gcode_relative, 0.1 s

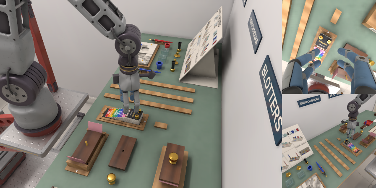R 639 97 970, -3 -2 -100, 49 -87 0, 46, tips 18 -31 146, 18 31 147, -18 31 146, -18 -31 147. Base. Camera 845 -433 1498, -22 73 -65, 96 29 0

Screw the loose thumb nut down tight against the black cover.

G91 G1 X-2.7 Y-1.1 Z9.7 A0.3 B-0.9 C0.0 S66.5
M100 (thumb) 0.0 -3.6 0.0
M100 (index) 0.0 3.6 0.0
M100 (middle) 0.0 3.6 0.0
M100 (ring) 0.0 -3.6 0.0
